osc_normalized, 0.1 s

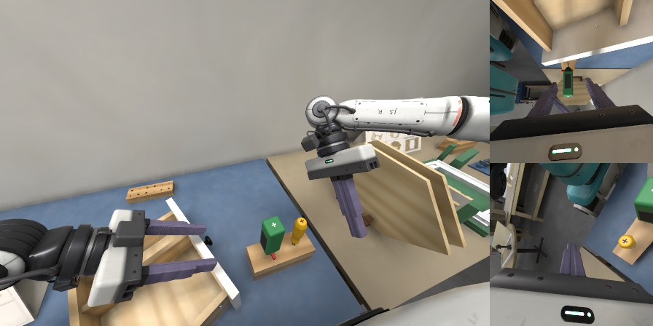R 244 -301 246, -73 -3 -68, 65 29 -71, 0. L 323 9 216, 4 -81 -58, 99 13 -11, 72. Base. Camera 152 -26 568, 73 -23 -64, -30 -95 0

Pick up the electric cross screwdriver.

[0.000, 0.000, 0.000, 0.000, 0.000, 0.000, 1.00, -0.004, -0.004, -0.002, 0.007, -0.236, -0.174, -0.12, 0.000, 0.000, 0.000]
